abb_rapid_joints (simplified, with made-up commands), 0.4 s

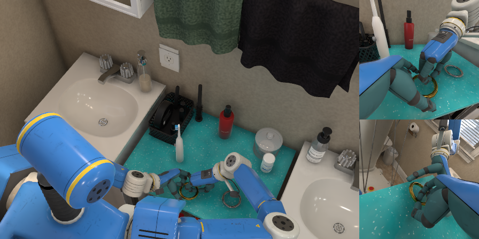R joints 33 71 -60 102 120 -59 -90, 398 -224 784, -8 13 -99, -26 96 15, 0, tips 18 36 105, 20 55 107, 6 45 62. L joints 43 21 -85 108 -5 -53 125, 386 -193 796, -7 -71 -70, -100 9 1, 59, tips 15 3 125, 15 -97 126, 6 -44 75. Torso joints 604. Camera -207 -388 2207, 52 19 -83, 33 -95 -1
T_ROB_R: MoveAbsJ [33.1,70.6,-59.9,101.6,120.0,-59.4,-89.6], v10, fine, tool0;
T_ROB_R: g_MoveTo 0.0;
T_ROB_R: Set_thumb [17.7,36.3,105.1];
T_ROB_R: Set_index [20.4,55.2,107.5];
T_ROB_R: Set_middle [6.5,44.7,62.5];
T_ROB_L: MoveAbsJ [43.4,21.3,-84.7,108.0,-5.4,-53.4,125.1], v10, fine, tool0;
T_ROB_L: g_MoveTo 58.9;
T_ROB_L: Set_thumb [15.1,3.4,124.6];
T_ROB_L: Set_index [15.2,-97.4,125.7];
T_ROB_L: Set_middle [6.1,-43.6,74.6];
Set_torso [603.6];

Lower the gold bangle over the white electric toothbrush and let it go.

T_ROB_R: Set_thumb [18.5,42.4,102.4];
T_ROB_R: Set_index [20.4,47.2,102.5];
T_ROB_R: Set_middle [6.5,44.7,62.4];
T_ROB_L: MoveAbsJ [42.0,21.7,-84.3,107.8,-6.6,-51.2,126.2], v20, fine, tool0;
T_ROB_L: Set_thumb [15.5,3.4,124.6];
T_ROB_L: Set_index [15.6,-96.9,125.7];
T_ROB_L: Set_middle [6.1,-43.6,74.7];
